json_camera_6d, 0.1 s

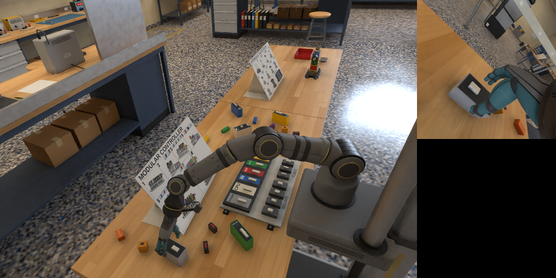R -129 363 898, 8 80 59, -54 54 -65, 62, tips 13 2 104, 18 76 105, 4 77 105. Base. Camera 889, -7 -80 -60
{"arm": {"position": [-0.129, 0.363, 0.898], "rotation": [0.840, 0.270, -0.471, -0.538, 0.535, -0.652], "gripper": 0.062, "thumb": [0.013, 0.002, 0.104], "index": [0.018, 0.076, 0.105], "middle": [0.004, 0.077, 0.105]}, "base": [0.000, 0.000, 0.000]}

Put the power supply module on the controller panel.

{"arm": {"position": [-0.127, 0.379, 0.909], "rotation": [0.841, 0.270, -0.469, -0.536, 0.535, -0.653], "gripper": 0.049, "thumb": [0.013, 0.011, 0.104], "index": [0.017, 0.068, 0.105], "middle": [0.004, 0.069, 0.105]}, "base": [0.000, 0.000, 0.000]}
